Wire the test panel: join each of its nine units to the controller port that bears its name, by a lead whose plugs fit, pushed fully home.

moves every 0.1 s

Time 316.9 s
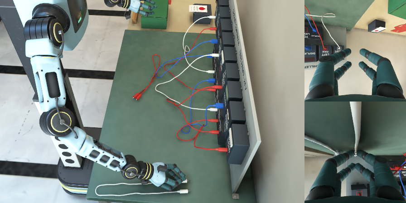C550 R524771381585553504496500600002t518492630i519510631m481506630r481494630e424689390 L499720599589538524474500596018t518518631i519483631m481483631r481517631e430638626

hold
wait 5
Rt500505498i500489496m500494497r500506497
Rt500502499i500493497m500498498r500502498
Rt500497500i500500499m500504500r500496500
Rt500494501i500504500m500508501r500492501
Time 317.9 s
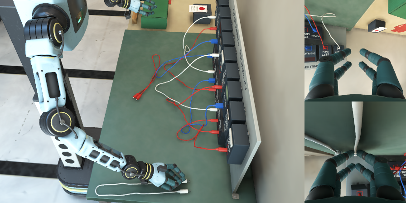C550 R524771381585553504496500600004t518490631i519511631m481508630r481492630e424688390 L499720599589538524474500596018t518518631i519483631m481483631r481517631e430638626

Rt500494500i500505500r500492501
Rt500495500i500505500
Rt500496500i500505500
hold
Ri500503501m500501500
R500500500
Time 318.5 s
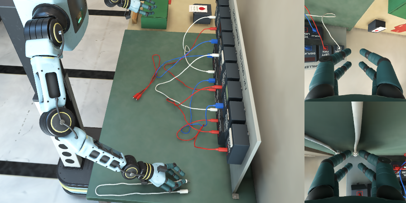C550 R524771381585553504496500600015t518484631i519516630m481514631r481485631e424689390 L499720598589538524474500596018t518518631i519483631m481483631r481517631e430638626

R501501500t500502499i500497499m500496498r500505498
Rt500504499i500494498m500493498r500507498
Rt500505498i500493497m500492497r500508497
Ri500493498r500506498
Rt500504499i500494498m500496498
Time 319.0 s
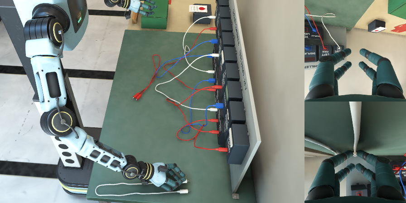C550 R525771381585553504495500600006t518488629i519511629m481508629r481492629e424689390 L499720599589538524474500596018t518518631i519483631m481483631r481517631e430638626

Rt500502500
Ri500498500m500498500
Ri500499500m500499500r500501500
Rm500498500
R499501500t500502499i500497499m500497499r500503499
R499502500
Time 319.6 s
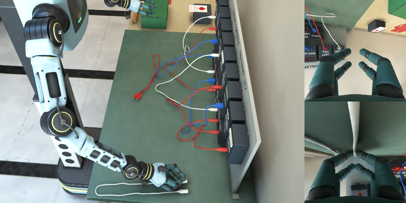C550 R525771381585553504495500600004t518489629i519509629m481507629r481493629e424689390 L499720599589538524474500596018t518518631i519483631m481483631r481517631e430638626

Rt501503499i500496499m500496499r500504499
hold
hold
hold
hold
R500493499
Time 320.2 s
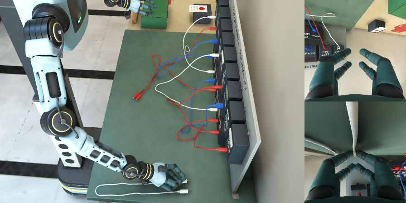C550 R525771381585552504495500600003t518489629i519509629m481506629r481493629e424689390 L499720599589537524474500596018t518518631i519483631m481483631r481517631e430638626

R500486499
R500472500
R499462501t500501500i500499500m500499500r500501500
R499449503i500500501m500500501r500500501
R500441505500500500500
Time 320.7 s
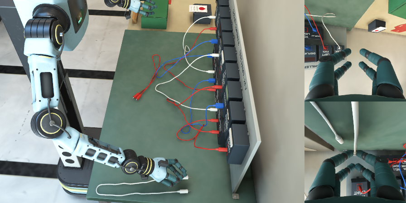C550 R525759381585553504496500600004t519489630i519510630m481507630r481493630e417683385 L499720598589537524474500596018t518518631i519483631m481483631r481517631e430638626

R501435507i500498499m500498499r500502499
R503433509t500502500i500495498m500496498r500504498
R504433512500501499500t500503500i500494498m500495498
R506436517500502499500t500504499m500495498r500505498
R509447530500503499500i501494498m500494498r500505498e493503502
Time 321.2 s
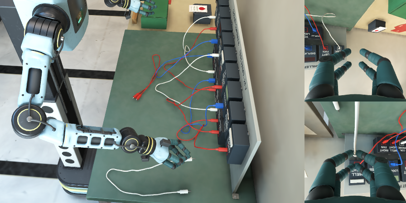C550 R526731385585553502497500600003t519490630i519509630m481506630r481493630e409672378 L499720598589537525474500596018t518518631i519483631m481483631r481517631e430639626

R513461543500504500500t499505499r500506498e501525514
R517477554500506500500e510546527
R522488559500507499500
R529496555500506499500t500505498i500493497m500494497r500507497
R535501546500505499500t500503499i500496499m500496499r500504499
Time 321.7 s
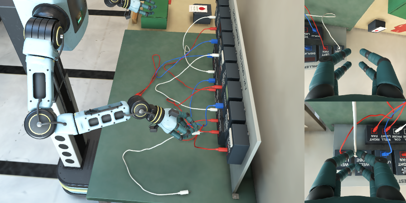C550 R535721407584553495506501600002t518491631i519509630m481506630r481493630e415689389 L499720598589538525474500596018t518518631i519483631m481483631r481517631e430638626

R539504530m500497499r500503499
R538505514m500496499r500504499
R531505503t500504499i500494498m500494498r500506498
R522504498t500504498i500493497m500493497r500507497
R512503497t500505498i500492497m500492497r500508497
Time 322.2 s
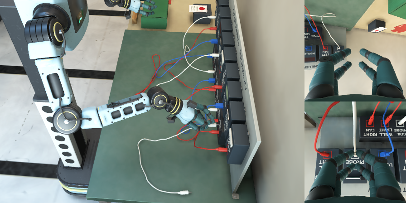C550 R551722414584553493508501600002t518491631i519509630m481506630r481493630e430695399 L499721599589538524474500596018t518518631i519483631m481483631r481517631e430638626

R505501498i500493497m500494497r500506497
Rt500502500i500496499m500497499r500503499
hold
Rt500502499
Rt500503498i500495498m500496498r500504498
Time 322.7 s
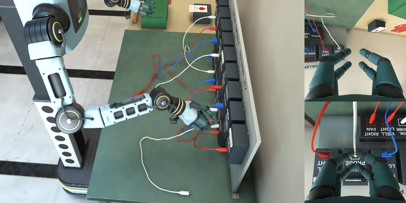C550 R552723414585553493508501600002t518491631i519509631m481506631r481493631e431695399 L499720599589538524474500596018t518518631i519483631m481483631r481517631e430638626

hold
hold
hold
hold
hold
R501499499501500502500
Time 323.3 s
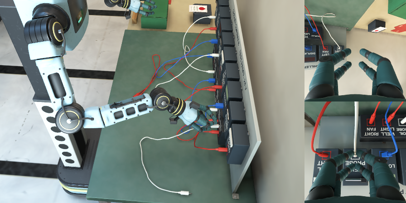C550 R552723414584553493508500600002t518491630i519509631m481506630r481493630e431695399 L499720599589538524474500596018t518518631i519483631m481483631r481517631e430638626

R503498499501500505500
R505498499501500506500
R505499499501500506500
R503499499
hold
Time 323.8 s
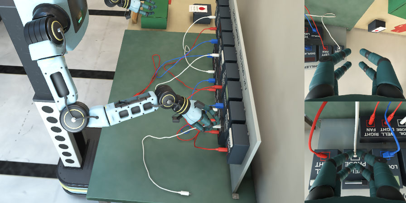C550 R554723414580559494508499600002t518491630i519509631m481506630r481493630e435693399 L499721599589538524474500596018t518518631i519483631m481483631r481517631e430638626

hold
hold
hold
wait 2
R501499500499500501500
R503499499
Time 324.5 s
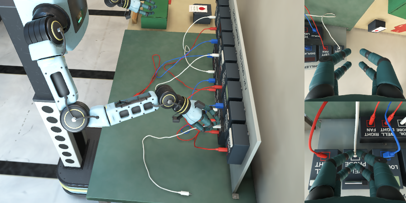C550 R554723413580560493508500600002t518491630i519509631m481506630r481493630e436693399 L499720599589538524474500596018t518518631i519483631m481483631r481517631e430638626

R504499499
R503499499
hold
hold
hold
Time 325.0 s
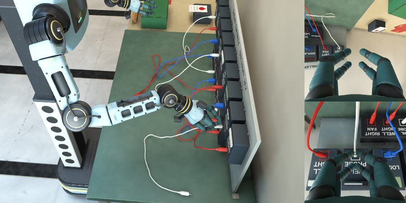C550 R556722413580560493508500600002t518491630i519509631m481506630r481493630e437693399 L499720599589538524474500596018t518518631i519483631m481483631r481517631e430638626

hold
R503499500500500496500
R506499500500500492500
R509499499500500492500
R511500498
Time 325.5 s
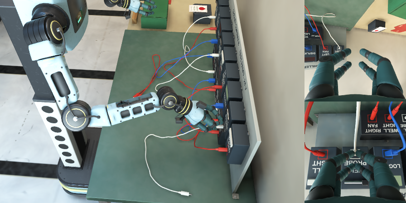C550 R557722413584554493508500600000t518492630i519508630m481506630r481493630e437694400 L498720599589537524474500596018t518518631i519483631m481483631r481517631e430638626

R513501498
R514501499
R513502499
hold
hold
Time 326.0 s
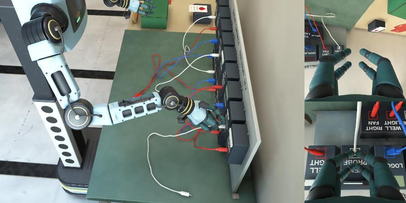C550 R559722413584554493508500600000t519492629i519508629m481506630r481493630e439694401 L498720599590537524474500597018t518518631i519483631m481483631r481517631e430638626

hold
R504503498t500504499i500493498m500493497r500508497
R500503499
R498503499
R496502499
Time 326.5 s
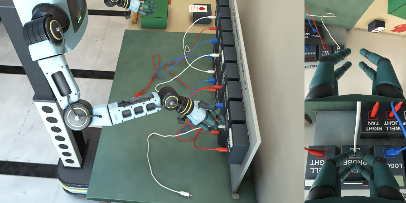C550 R559722413584554493508500600000t519491630i519507630m481506630r481494630e438694401 L498720599589537525474500596018t518518631i519483631m481483631r481517631e430638626

Ri500494498
hold
R498502500
hold
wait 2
R498502500500499500500e502490489
